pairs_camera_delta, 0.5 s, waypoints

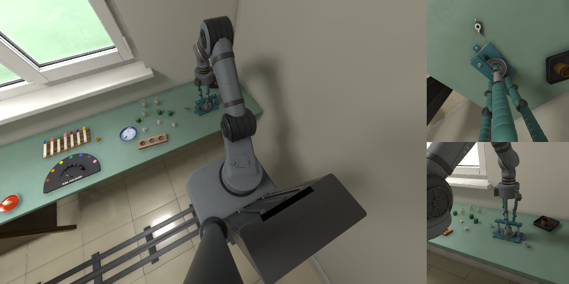R -50 -288 922, 0 45 90, -45 -80 40, 36. Base. Camera 800, 0 -44 -90

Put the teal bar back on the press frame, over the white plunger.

position x=+1 y=+2 z=-1 rotation rx=+0.1 ry=+0.0 rz=-0.1 grip=-36 | base forward=+0 left=+0 turn_left=+0.0
